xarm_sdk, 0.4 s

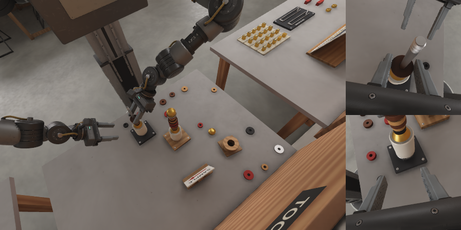R 333 -219 118, 11 70 -71, 99 -15 0, 59. L 359 -111 163, 1 -71 -71, -100 -1 0, 37. Base. Camera 788 -123 756, -48 22 -85, 57 81 -11
right.set_servo_cartesian([333.4, -218.5, 118.0, 179.7, -45.1, 81.6])
right.set_gripper_position(457)
left.set_servo_cartesian([358.8, -110.6, 163.1, -179.7, -44.9, -89.6])
left.set_gripper_position(289)
base.move(0.0, 0.0, 0.0)

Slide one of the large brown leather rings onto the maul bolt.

right.set_servo_cartesian([333.0, -218.1, 118.3, 179.7, -45.1, 81.6])
left.set_servo_cartesian([358.8, -110.4, 159.2, -179.9, -44.9, -89.5])
left.set_gripper_position(421)
